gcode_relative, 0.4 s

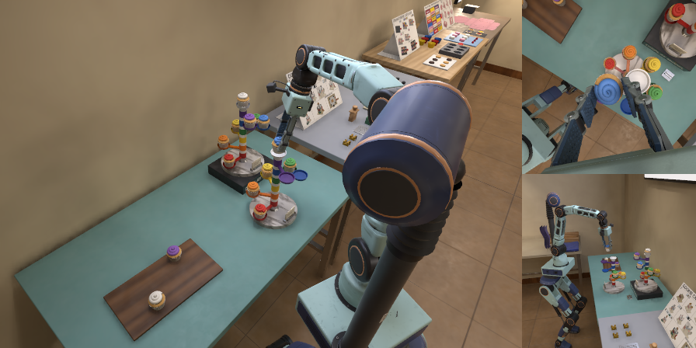R 492 -2 393, 8 20 -98, 93 -36 0, 45. Base. Camera -244 498 996, 66 -39 -64, -48 -88 4

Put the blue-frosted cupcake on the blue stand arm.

G91 G1 X-2.8 Y-73.3 Z-62.4 A-0.1 B0.2 C1.1 S44.1
